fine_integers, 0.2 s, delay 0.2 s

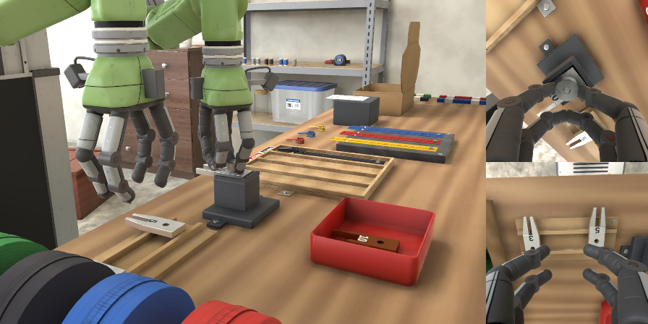R 410 -167 111, 0 0 -100, 0 100 0, 42, tips 19 -29 147, 18 29 147, -18 29 147, -18 -29 147. L 428 19 84, 0 0 -100, 79 -61 0, 20, tips 17 17 146, 18 -19 146, -18 -4 140, -18 4 140. Base. Camera 779 -559 289, -46 84 -29, 88 48 -1
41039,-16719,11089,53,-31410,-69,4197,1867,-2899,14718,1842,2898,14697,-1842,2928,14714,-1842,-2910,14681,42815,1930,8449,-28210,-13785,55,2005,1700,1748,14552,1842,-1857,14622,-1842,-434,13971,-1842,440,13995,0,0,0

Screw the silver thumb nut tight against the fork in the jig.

40997,-16722,11099,53,-31413,-78,4240,1868,-2906,14716,1842,2874,14695,-1842,2940,14708,-1842,-2966,14677,42420,2426,8701,-30311,-8207,-67,552,1755,-2550,11553,1942,3743,9624,-1842,3525,10493,-1842,-3545,10495,1,-1,-2
